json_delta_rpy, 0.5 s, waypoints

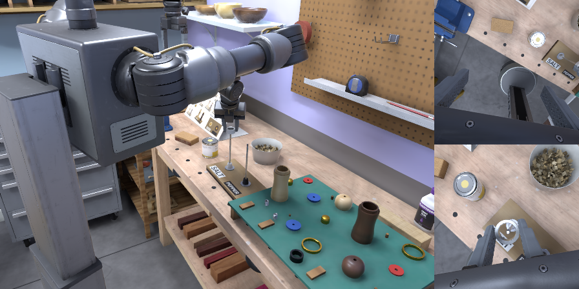R 560 -18 206, 34 25 -91, 58 -81 0, 34. L 554 290 468, 0 0 -100, 0 -100 0, 110. Base. Camera -319 -783 725, 65 61 -45, 69 -72 1

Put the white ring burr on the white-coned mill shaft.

{"right": {"position": {"x": 0.0, "y": 0.0, "z": -110.0}, "rotation": {"roll": 0.0, "pitch": -0.1, "yaw": -0.1}, "grip": 0.27}, "left": {"position": {"x": 0.7, "y": -0.6, "z": -1.0}}}
